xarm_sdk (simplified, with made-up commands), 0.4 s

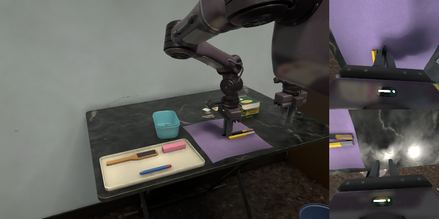R 354 -217 822, 0 -1 -100, -2 -100 1, 26. L 442 -11 766, 0 0 -100, 99 -11 0, 12. Base. Camera -281 505 1272, 86 -29 -42, -33 -94 -3
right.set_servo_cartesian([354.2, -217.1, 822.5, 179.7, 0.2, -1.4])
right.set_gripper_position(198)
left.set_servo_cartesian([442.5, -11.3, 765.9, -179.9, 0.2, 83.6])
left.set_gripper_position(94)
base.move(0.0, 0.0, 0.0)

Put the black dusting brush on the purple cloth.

right.set_servo_cartesian([354.2, -217.2, 822.5, 179.6, 0.2, -1.4])
left.set_servo_cartesian([443.0, -11.4, 766.1, -179.5, -0.2, 83.6])
left.set_gripper_position(210)
base.move(-0.1, 0.1, 0.0)
